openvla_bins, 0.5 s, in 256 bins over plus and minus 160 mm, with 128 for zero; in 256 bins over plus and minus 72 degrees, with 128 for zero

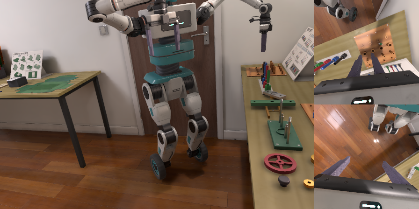R 39 -261 1094, 13 91 39, 90 -27 34, 128. L 724 -376 1551, 12 92 38, 48 -39 78, 34. Base. Camera 1264, -13 -91 -39

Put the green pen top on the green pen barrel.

128 128 128 128 128 128 255 156 157 206 129 138 132 69 128 128 128
